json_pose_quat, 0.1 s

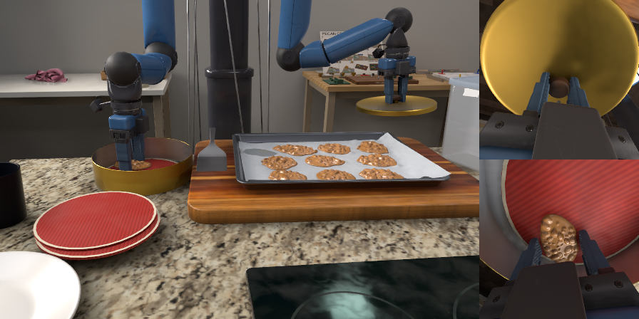R 414 -267 20, 0 0 -100, 96 -29 0, 60. L 185 489 115, 3 10 -99, 7 -99 -9, 30. Base. Camera 1324 -80 369, -93 8 -36, 8 100 0
{"right": {"position": [0.414, -0.267, 0.020], "rotation": [0.000, 0.802, 0.597, 0.001], "gripper": 0.060}, "left": {"position": [0.185, 0.489, 0.115], "rotation": [0.047, -0.998, -0.034, -0.018], "gripper": 0.030}, "base": [0.000, 0.000, 0.000]}

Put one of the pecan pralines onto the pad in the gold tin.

{"right": {"position": [0.415, -0.268, 0.027], "gripper": 0.066}, "left": {"position": [0.185, 0.489, 0.116], "gripper": 0.000}}
